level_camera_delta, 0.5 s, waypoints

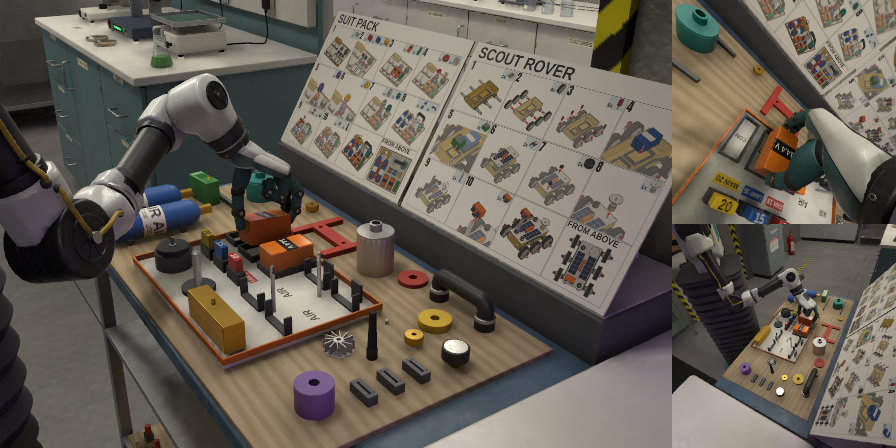R -118 478 1069, 1 99 -16, 84 7 53, 69, tips 15 5 125, 24 89 126, 7 89 125, -10 42 56, -22 42 51. Base. Camera 535, 0 42 91, 100 0 0

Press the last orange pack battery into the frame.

R500506500500499499485t503536494i499481499m499481497r499501500l500500500 B500500500
